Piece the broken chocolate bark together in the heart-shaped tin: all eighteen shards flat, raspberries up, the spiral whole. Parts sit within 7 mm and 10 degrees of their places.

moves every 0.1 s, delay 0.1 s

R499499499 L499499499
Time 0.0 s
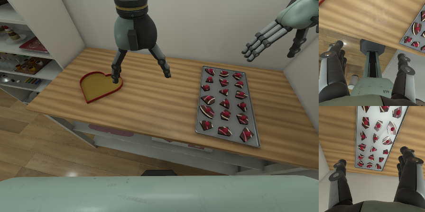C555 R593560348500600501400500499126t500425645i523574647m500574647r477574647e603484271 L487559321501600500600499502126t500576645i523426647m500426647r477426647e420481283 E500555

Ri500503499r500503499
Ri500511495r500511495
Ri500520489r500520489
Ri500519489r500519489
Ri500516489r500516489
Ri500511491r500511491
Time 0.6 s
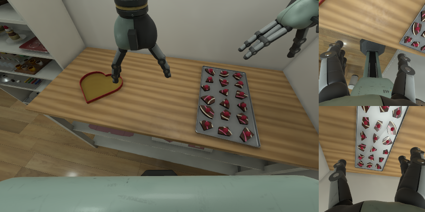C555 R593560348500600501400500499126t500425645i523593636m500574647r477593636e603484271 L487559321501600500600499502126t500576645i523426647m500426647r477426647e420480283 E500555

Ri500507494r500507494
hold
hold
R499497498 L499498499
R499492498e499493502 L499493499e500493501
R499484499e499485502 L499485498e500485502
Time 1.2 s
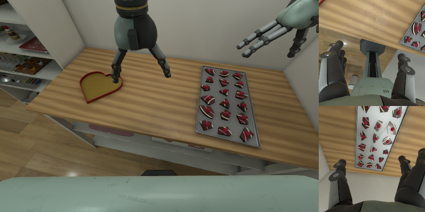C555 R593560347500600501400500499126t500424645i523602629m500574647r477602629e603484271 L487559321501600500600499501126t500576645i523426647m500426647r477426647e420480283 E500555

R499478499e499480503 L499479498e500480501
R499474499e497478502 L499474499e501478499
R499473499e495477502 L499473499e502478498
R499476499e497479502 L499476498e501479500
R498478499e499480502 L499479499e501480501
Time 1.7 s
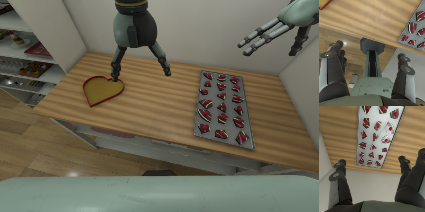C555 R593558348500600501400500499126t500424645i523602629m500574647r477602629e602483271 L487557321501600500600499502126t500576645i523426647m500426647r477426647e420480282 E500555

R499479499e500480502 L499480499e501480501
R499480498e500480502 L499480499e500480502
R499479498e500480502 L499479499e500480502
R499478499e499479502 L499478499e501479501
R499477499e498479502 L499478498e501479501
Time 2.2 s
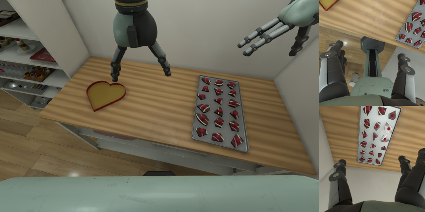C555 R593559347500600501400500499126t500424645i523602629m500574647r477602629e602484271 L487558321501600500600499502126t500576645i523426647m500426647r477426647e420480282 E500555

R498479498e499480502 L499480498e500481501
R498483499e502482503 L498484499e499482503
R499491499e503488503 L498491499e499488504
hold
hold
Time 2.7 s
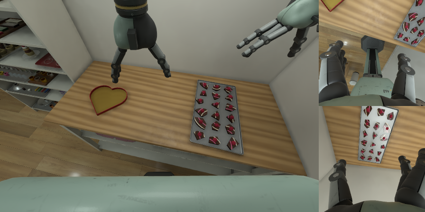C555 R593560348500600501400500499126t500424645i523602629m500574647r477602629e603484271 L487559321501600500600499502126t500576645i523426647m500426647r477426647e420481283 E500555

R499498499
hold
hold
B501501503
B503502511
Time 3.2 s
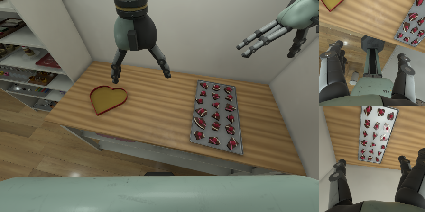C555 R593560347500600501400500499126t500424645i523602629m500574647r477602629e603484271 L487559321501600500600499502126t500576645i523426647m500426647r477426647e419481283 E500555

B505505522
B508508533
B510510544
B512512553
B514514562
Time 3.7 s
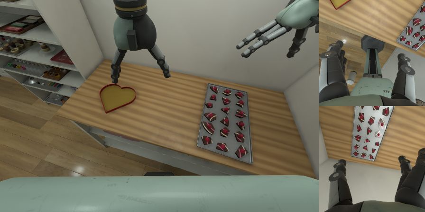C555 R592560348500600501400500499126t500424645i523602629m500574647r477602629e602484271 L486559321500600500600500502126t500576645i523426647m500426647r477426647e419481283 E500555

B516516569
B517517574
B517518576
B517518577
B517518576
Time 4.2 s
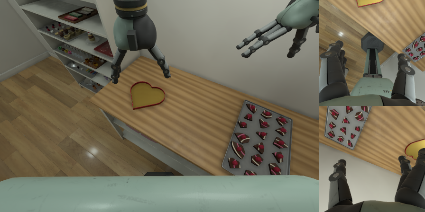C555 R592560348500600500400500499126t500424645i523602629m500574647r477602629e603484271 L487559321500600500600500502126t500576645i523426647m500426647r477426647e419481283 E500555

B517518575
B516516569
L500499498 B514514564
B512513556
B511511548
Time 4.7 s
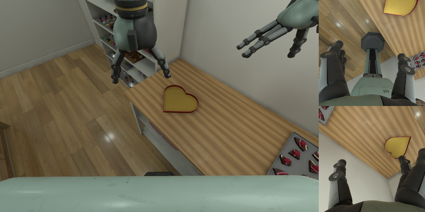C555 R593560347500600500400500499126t500424645i523602629m500574647r477602629e604484270 L487559321501600500600499502126t500576645i523426647m500426647r477426647e420481282 E500555

B509508538
B507506528
B504504516
hold
hold
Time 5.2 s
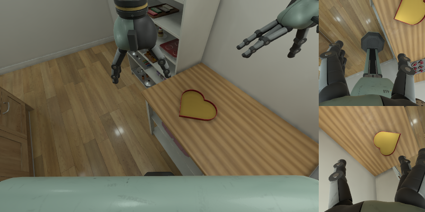C555 R593560347500600500400500499126t500424645i523602629m500574647r477602629e604484270 L487559321501600500600499502126t500576645i523426647m500426647r477426647e420481282 E500555

hold
hold
hold
hold
hold
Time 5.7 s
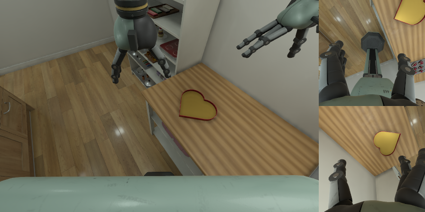C555 R593560348500600501400500499126t500424645i523602629m500574647r477602629e603484271 L487559321500600500600500502126t500576645i523426647m500426647r477426647e419481283 E500555

hold
hold
E495500
E477500
E447499
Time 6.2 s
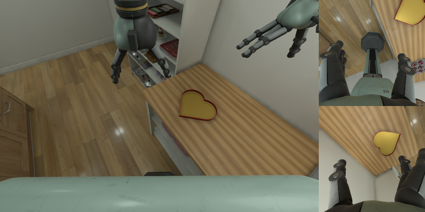C555 R592560348500600501400500498126t500424645i523602629m500574647r477602629e603484271 L487559321500600500600500502126t500576645i523426647m500426647r477426647e419481283 E499555

E413499
E384499
E366499
E360499
E368499
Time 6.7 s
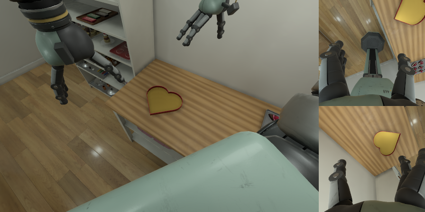C555 R531560377500600501411500454126t500424645i523602629m500574647r477602629e575484313 L449559306500600500589499546126t500576645i523426647m500426647r477426647e406481241 E473555

E389499
E421499
hold
hold
hold
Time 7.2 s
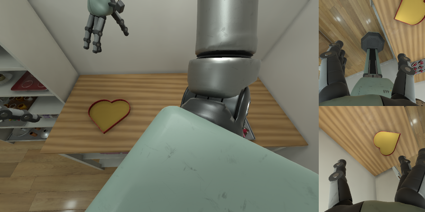C555 R450560372500600500449500414126t500424645i523602629m500574647r477602629e521484340 L418559268500600500551499586126t500576645i523426647m500426647r477426647e415481190 E441554

hold
hold
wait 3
R501501500500499500500
R503504503501497499500
R506509506501496498500
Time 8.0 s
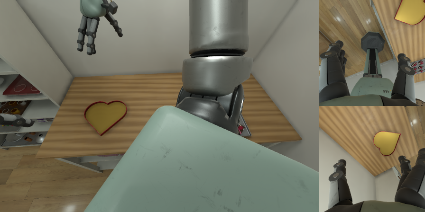C555 R447561371500600500452500412126t500424645i523602629m500574647r477602629e519484341 L417559266500600500549499587126t500576645i523426647m500426647r477426647e416481188 E440554

R509513509501494498500e498501501
R513518512501491498500
R517521514501489497500e499501501
R520526517501488496500e498501500
R524529518501486496500e499501502
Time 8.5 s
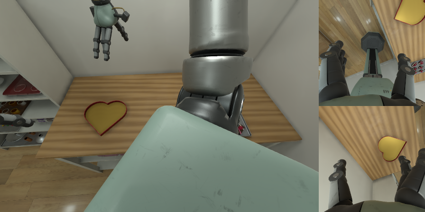C555 R454571378505600502466504406126t500424645i523602629m500574647r477602629e519485342 L417559266500600500549499587126t500576645i523426647m500426647r477426647e416481188 E440554

R529532518500484495500e500502503
R533534518499483495500e500503503
R539537517499481495500e501503503
R543537515498480495500e502503503
R548538512496480495500e502503504
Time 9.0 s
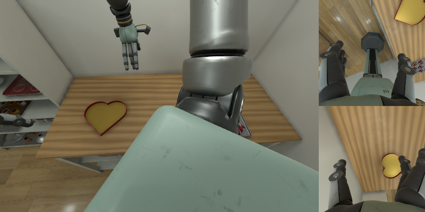C555 R472590389513599504499504400126t500424645i523602629m500574647r477602629e520486343 L417559266500600500549499587126t500576645i523426647m500426647r477426647e416481188 E440554

R552538508495480496500e502503504
R556538504494479497500e503502503
R558536498493480498500e504503503
R562534493493480499500e505503503
R563532488493481500500e505502502
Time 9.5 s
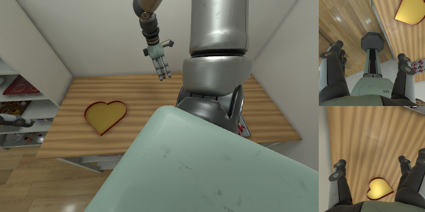C555 R501612392519598499536492407126t500424645i523602629m500574647r477602629e523488345 L417559266500600500549499587126t500576645i523426647m500426647r477426647e416481188 E440554

R562528483492482501500e505502502
R561524478492482502500e505502502
R557519474494484503500e505501501
R555516470494485504500e506501501
R551512468495487505500e506501501
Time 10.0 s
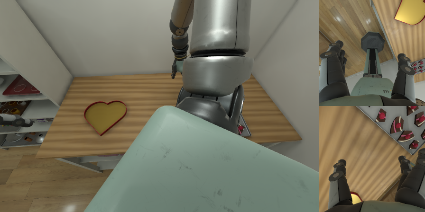C555 R534626382517598491565482426126t500424645i523602629m500574647r477602629e526488345 L417559266500600500549499587126t500576645i523426647m500426647r477426647e416481188 E440554

R546508467496488506500e505500500
R540505467498489506500e505500500
R536502467499490505500e505500500
R531499469500492505500e505500499
R527497471501493505500e505500499
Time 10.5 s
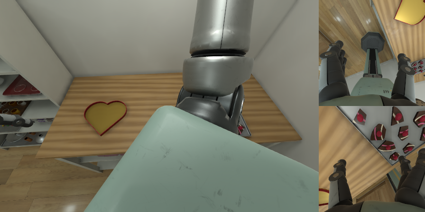C555 R556630365509599489581487443126t500424645i523602629m500574647r477602629e529488345 L417559266500600500549499587126t500576645i523426647m500426647r477426647e415481188 E440554

R522496474502494505500e504499499
R519495477503495504500e503499499
R517494479503495503500e503500499
R513494482503496502500e502499499
R510494485503497502500e502499499
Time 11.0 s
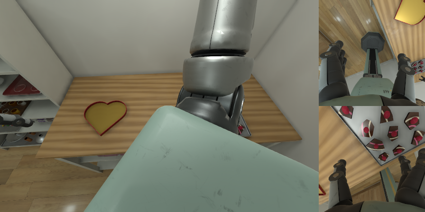C555 R567627353502600494587496451126t500424645i523602629m500574647r477602629e532487344 L416559266500600500549499587126t500576645i523426647m500426647r477426647e415481188 E440554

R509495487503497501500e502500499
R507496491503498501500e501500500
R505496493502499501500
R503497495501499500500
hold
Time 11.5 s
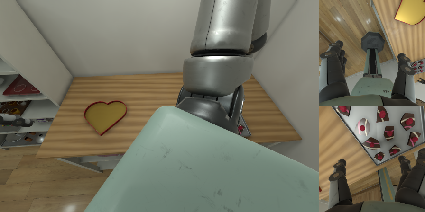C555 R571625348500600499589500454126t500424645i523602629m500574647r477602629e533487344 L416559266500600500549499587126t500576645i523426647m500426647r477426647e415481188 E440554

hold
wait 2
R501499498
R501498497
hold
hold
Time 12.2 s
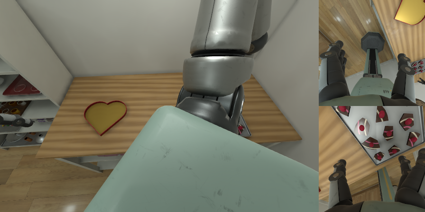C555 R571625348500600500589499455126t500424645i523602629m500574647r477602629e533487343 L416559266500600500549500587126t500576645i523426647m500426647r477426647e415481188 E440554

hold
R500507499
R500515499
R501521499
R501523499
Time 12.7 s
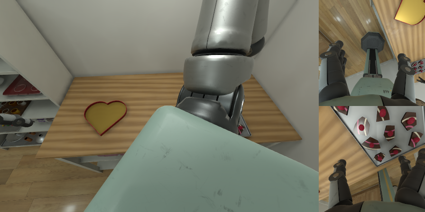C555 R571629348500600499589500455126t500424645i523602629m500574647r477602629e535489346 L417559266500600501549499587126t500576645i523426647m500426647r477426647e416481189 E440554

R501525499
R501524498
R500524498
R502523499
R511513503
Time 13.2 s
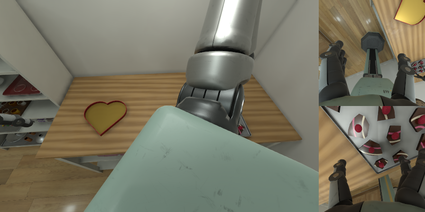C555 R571643348500600499589500455126t500424645i523602629m500574647r477602629e543499353 L416559266500600501549499587126t500576645i523426647m500426647r477426647e415481188 E440554

R519504507
R523499508
R524498508
R524499508
R524499507e506509504
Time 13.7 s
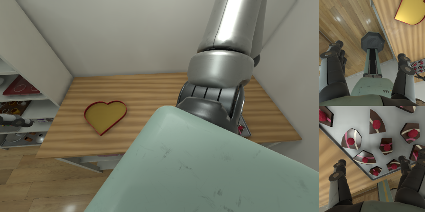C555 R582646352500600500589500455126t500424645i523602629m500574647r477602629e548505355 L416559266500600501549499587126t500576645i523426647m500426647r477426647e415481188 E440554

R524499508
R525499508
R524499508
R524499508
R524499508
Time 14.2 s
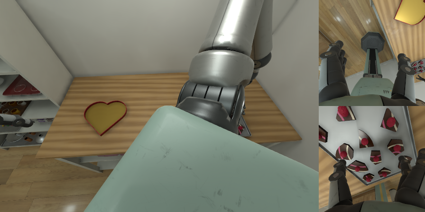C555 R595646357500600500589500455126t500424645i523602629m500574647r477602629e552509357 L416560266500600500549499587126t500576645i523426647m500426647r477426647e415481188 E440554

R524499508
R524499509
R524499508
R524499508
R524499508
